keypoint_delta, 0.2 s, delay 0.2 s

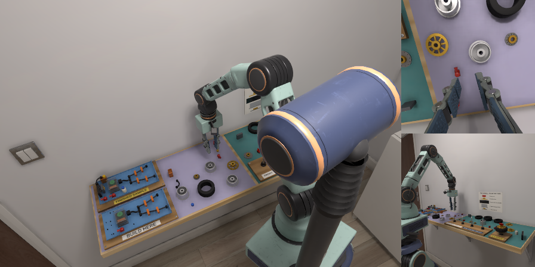R -51 921 858, 0 100 -1, -88 0 -48, 31. Base. Camera 1005, -8 70 71, 99 11 0

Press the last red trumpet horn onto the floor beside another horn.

R518509518503500497500501503
